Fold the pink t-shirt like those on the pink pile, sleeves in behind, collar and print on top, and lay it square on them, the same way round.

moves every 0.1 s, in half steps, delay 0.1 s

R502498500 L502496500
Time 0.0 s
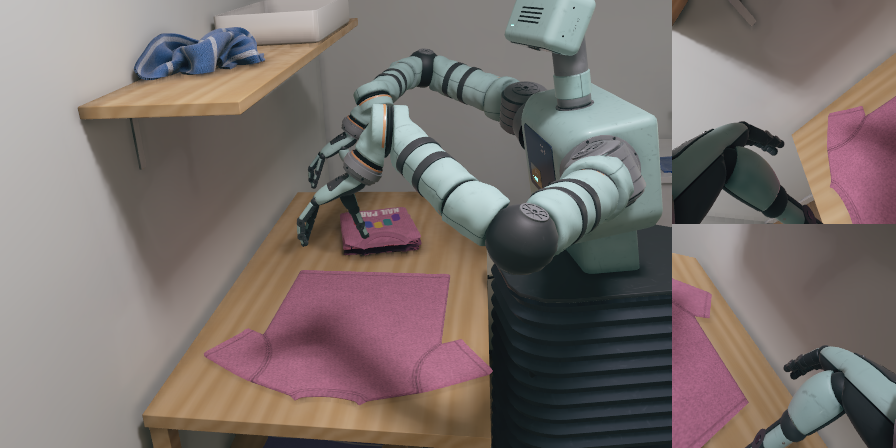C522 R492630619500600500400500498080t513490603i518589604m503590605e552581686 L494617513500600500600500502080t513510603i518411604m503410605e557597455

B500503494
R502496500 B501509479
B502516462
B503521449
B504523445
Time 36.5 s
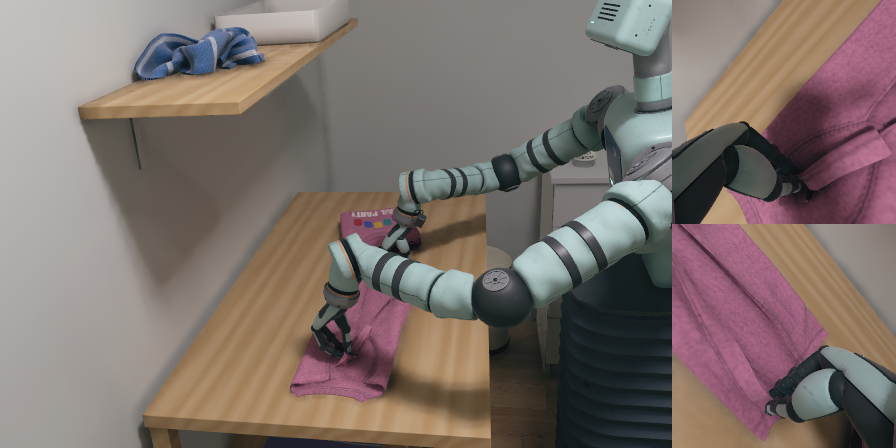C522 R529684613533594494408534519000t513532606i518543606m504544605e597643654 L492682528533594493592466480000t512470605i517458605m504459605e556631478

R492498502502500512500t502519493i499490496m500496498 L494498502502500512500t502481493i499511496m500503498
R490496502502500516500t501504497i499503499m500506499 L492498502502498516500t501496498i501495501m500492500
R490496502502500516500t500490499i499514500m500514500 L492498502502498516500t501509499i501484500m500486500
R492498502504500516500t500485499i500517500m500515500 L494498502502500516500t501513499i500481501m500482500
R492498500504500516500t500483499i499517499m500512500 L494498504504500516500t500515500i500482499m500486500
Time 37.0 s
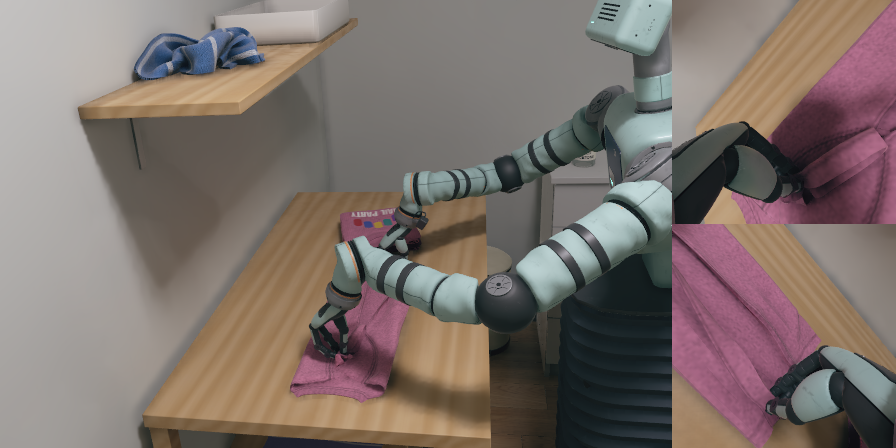C522 R526684613523597495405524520004t513532604i518547606m504550605e599644655 L490683528523597495595476481003t512470605i518455606m504452605e558633476

R490498500502500516500t500491500i500508499 L492498504504500516500t500508500i500491499m500492500
R490498502502500516500t500497500m500502500 L492498502502500516500
R490498502502500514500 L494498502502500514500
R492498502502500514500 L494500504502500514500
R496498500
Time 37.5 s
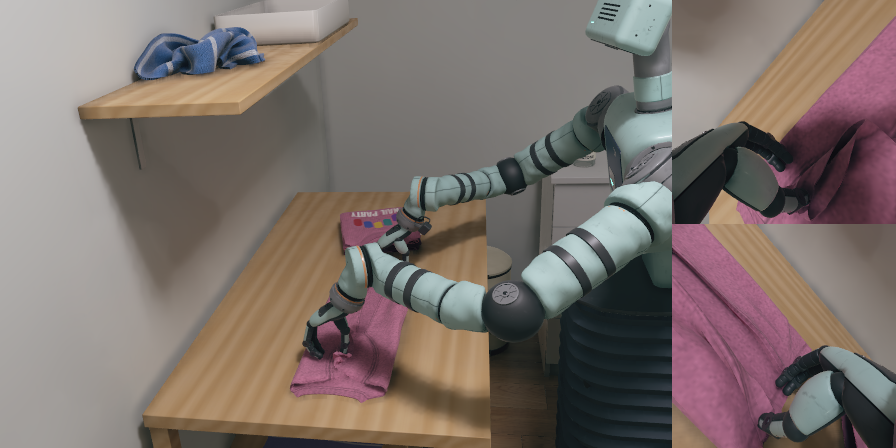C522 R522684614509600498402509520032t513517604i518562605m504561605e601646655 L487683529509600498598491480031t513483604i518439605m504439605e560635473

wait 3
Lt500499500
L502496500
hold
hold
R502496502502500506500 L502496500502500508500
R500496502502500512500 L500494500504502512500
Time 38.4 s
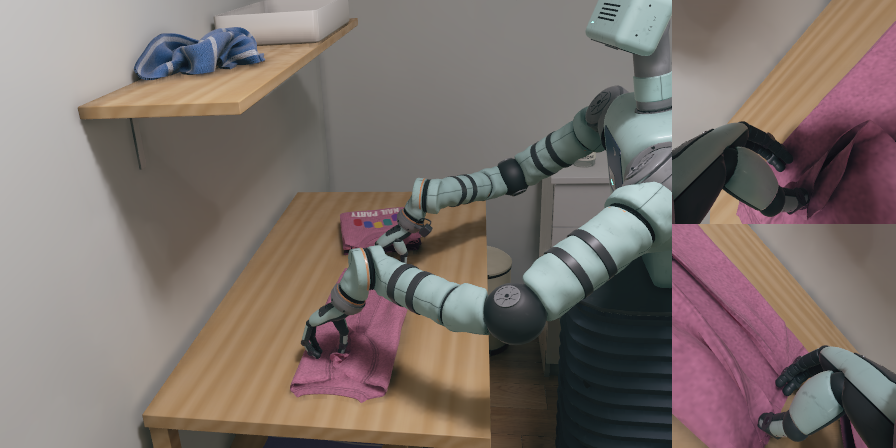C522 R521685614505600499402505520032t513517604i518562605m504561605e601646655 L486683530505600499598495480030t513482604i518439605m504439605e560636473

R498494500502500514500 L498494500504502514500
R498494500504500514500 L496494502502500514500t499500500
R494496502504500514500 L492494502502500514500
R490496502502500514500 L490496502502500514500
R488496504502500512500 L488496504502500512500
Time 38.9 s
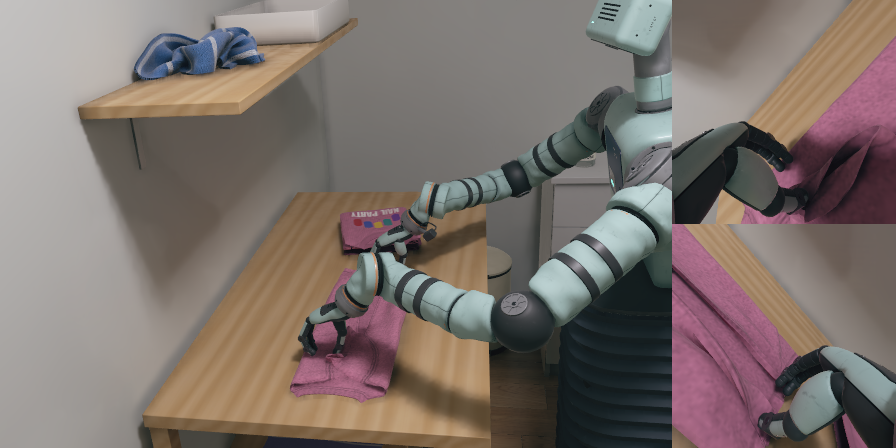C522 R519684614492600502402492520032t513517604i518562605m504561605e604648656 L483682530491600502597509480030t512482604i518439605m504439605e562638471

R484496504502500510500 L482496504502500510500
R472498507502500508500 L470496507502500508500
R462498509500500506500 L462496509t501500500
R464496507500500506500 L460496507500500504500
R472492507e480486494 L466494509
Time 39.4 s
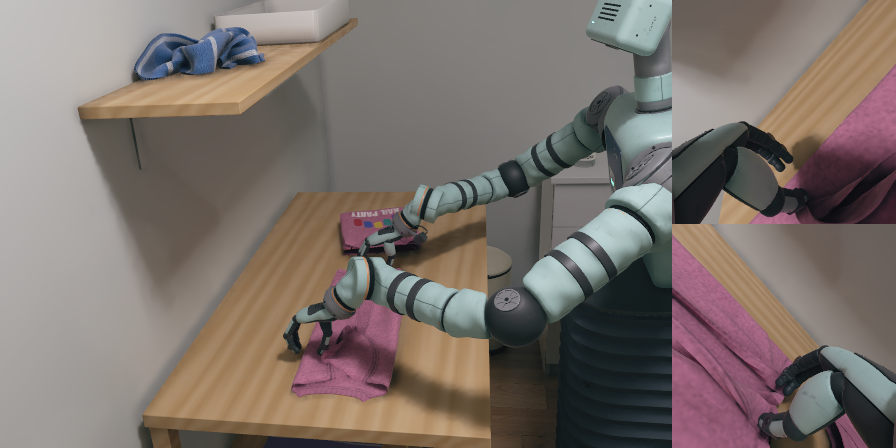C522 R511684616484599503403484520032t513517604i518562605m504561605e602647655 L475682532485599503597516480031t512482604i518439605m504439605e561638475

R482484504t499501500e482484498 L476486507500500504500
R488474502 L486480504
R492462502 L490468504
R494454502i500499501 L492458504
R496446502 L494448502
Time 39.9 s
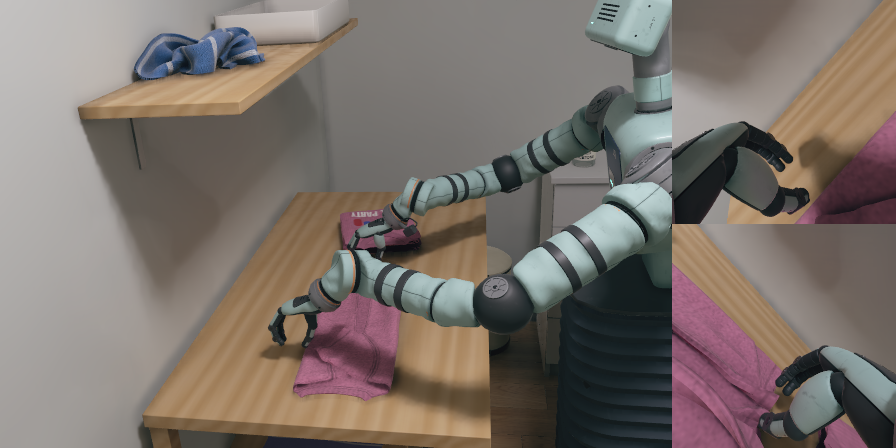C522 R506678617483599504404483520031t512518604i518562605m504561605e598644654 L469677533483598503596517480031t513482604i518439605m504439605e557635480

R498446500 L498446502
R500464500 L502464502
L502486500
hold
hold
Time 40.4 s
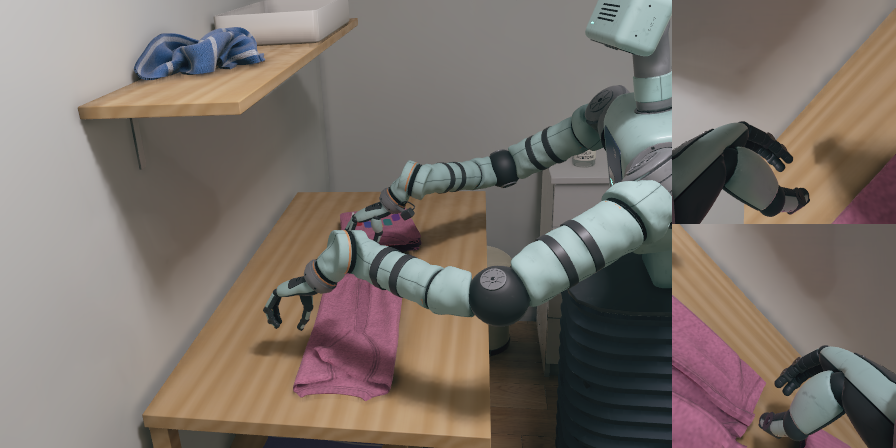C522 R505669617483598504404483520030t512518604i518561606m504561605e596640655 L468669534483598503596518480031t513482604i518439605m504439605e556631480

hold
L504496500
hold
B500499501
B499494507
B498486517
B498476527
B497468537
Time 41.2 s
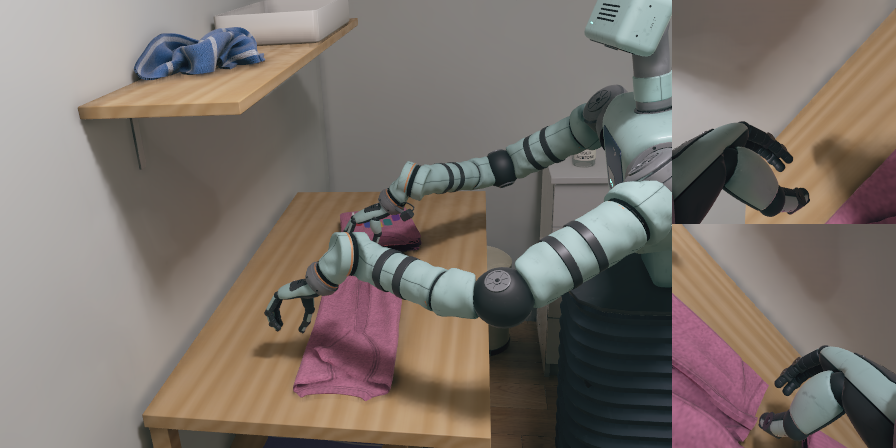C522 R504669615483599504403483518030t512518604i518561606m504561605e594640656 L469669531483598503597517482031t513482604i518439605m504439605e558631480

B497460546
B497453555
B496447562
B496442567
B497438572
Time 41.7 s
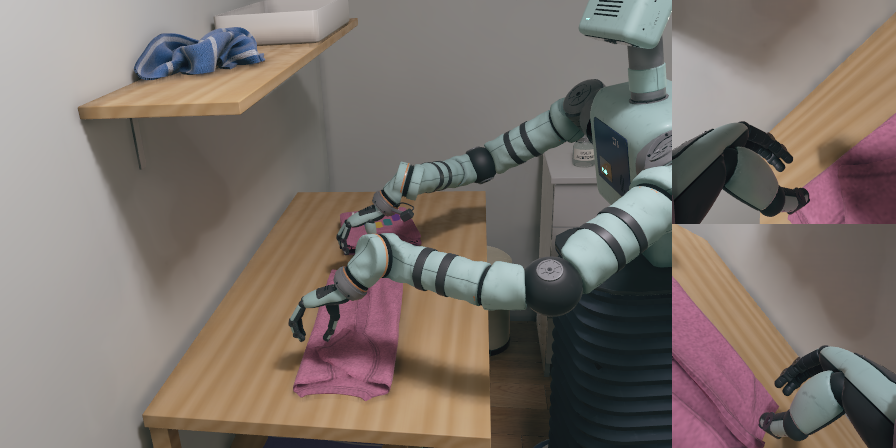C522 R501669610483599500402483499030t512518604i518561606m504561605e581640666 L482669520482598500598518501031t513482604i518439605m504439605e579631486

B497435576
B497434577
B497433577
R502498501 B496435576
B496437573
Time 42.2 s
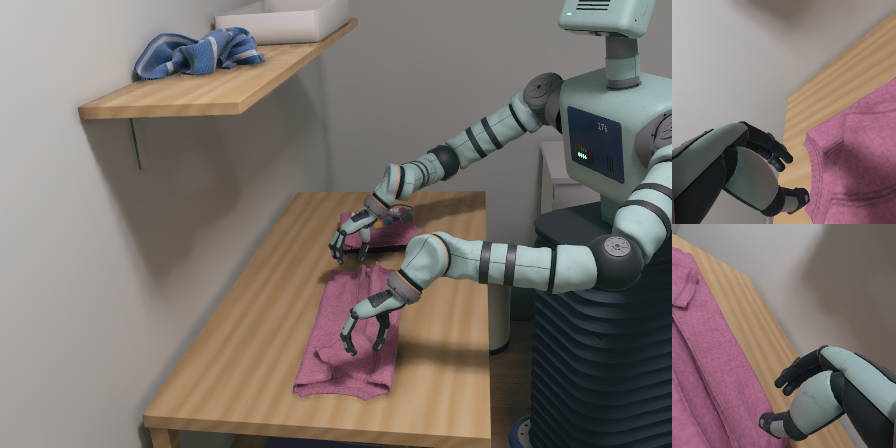C522 R497669599483598495406483471030t512518604i518561606m504561605e558640676 L505669508483598495594518529031t513482604i518439605m504439605e608631504

B497440569
B497445564
B497451557
B497458549
B497465541
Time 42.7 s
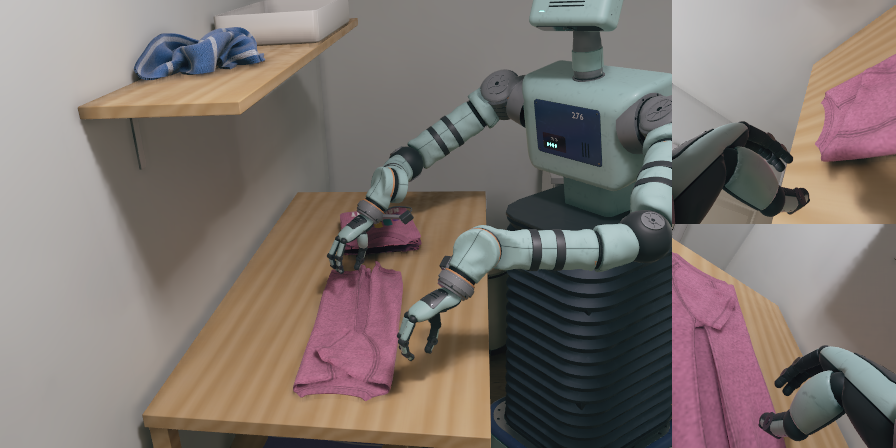C522 R497669590486599491417483448030t512518604i518561606m504561605e536640679 L528669504485598490584518552031t513482604i518439605m504439605e628631525

B498473531
B498482521
B499492510
hold
hold
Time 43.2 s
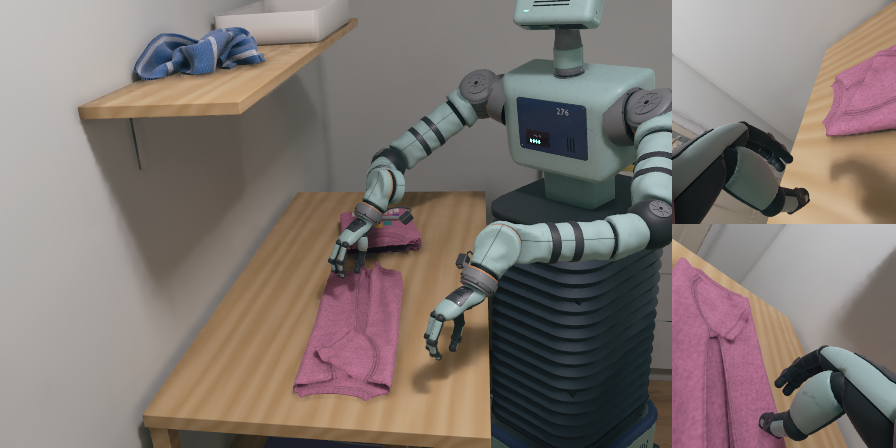C522 R497669586487599489423483439030t512518604i518561606m504561605e527640678 L537669504487598489577518561031t513482604i518439605m504439605e635631535

hold
hold
hold
hold
hold
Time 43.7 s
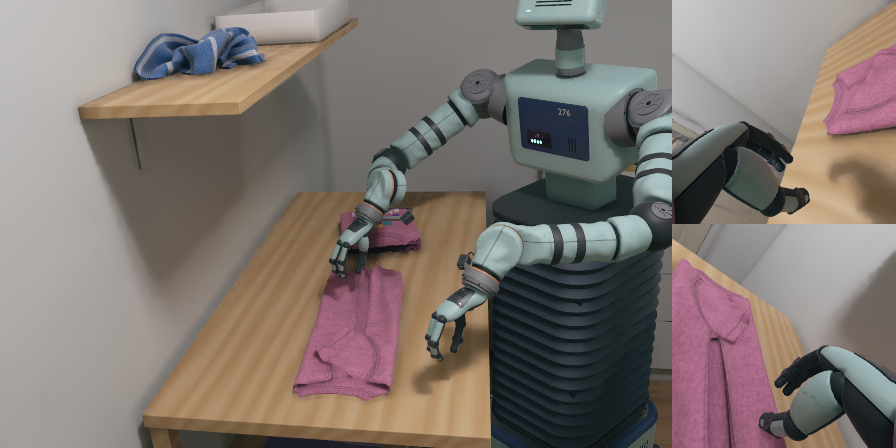C522 R498669585486598489423483439030t512518604i518561606m504561605e527640679 L537669503486598489578518561031t513482604i518439605m504439605e635631535

hold
R500496506500494500500 L503494521500498500500
R496496514503488500500 L500494543502496499500
R496496520503486500500 L498492555502496499500
R494498521503484500500 L499492562503496500500
